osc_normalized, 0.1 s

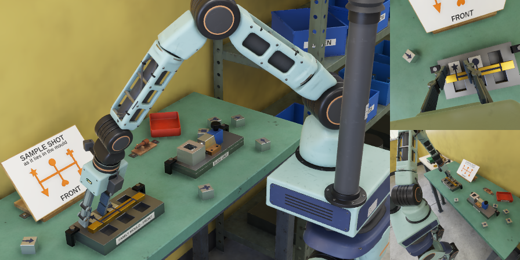R 484 353 62, 37 -1 -93, -3 -100 0, 50. Base. Camera -508 1223 987, 53 -70 -47, -80 -60 -3

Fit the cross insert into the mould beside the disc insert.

[-0.001, -0.003, 0.040, 0.000, 0.000, -0.014, 0.27, 0.000, 0.000, 0.000]
